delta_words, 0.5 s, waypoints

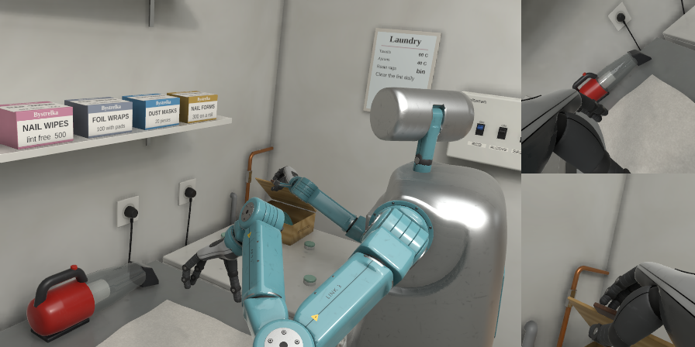R 104 532 1711, -50 61 62, 20 -61 76, 30, tips 15 24 125, 21 69 126, 4 69 125. L -53 538 924, 1 100 0, 90 -1 -44, 96, tips 15 12 123, 21 -106 124, 4 -106 125. Base. Camera 744, 3 28 96, 100 -9 0

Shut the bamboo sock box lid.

R left 28 down 130 near 38 tipaway 15 ccw 5 tipright 28 close 1t500500500i500499499m500500500 L right 0t500500500i500500500m500500500 B500500500
